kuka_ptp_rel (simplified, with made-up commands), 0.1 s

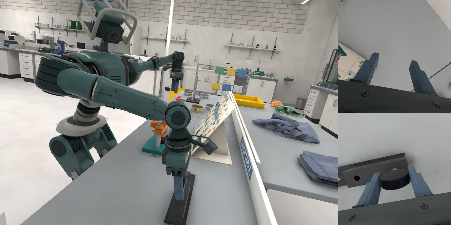R joints 109 62 -121 80 -81 67 15, 534 -438 103, 18 0 -98, 0 -100 0, 49. L joints 124 79 -103 124 -73 103 -104, 333 329 233, 0 0 -100, -48 88 0, 57. Torso joints 351. Base. Camera 571 -902 448, -19 94 -28, 97 23 11

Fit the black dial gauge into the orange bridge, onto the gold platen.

R: PTP_REL {A1 2.59, A2 0.36, A3 1.17, A4 0.51, A5 0.26, A6 3.57, A7 0.19}
R: GRIP(39.6)
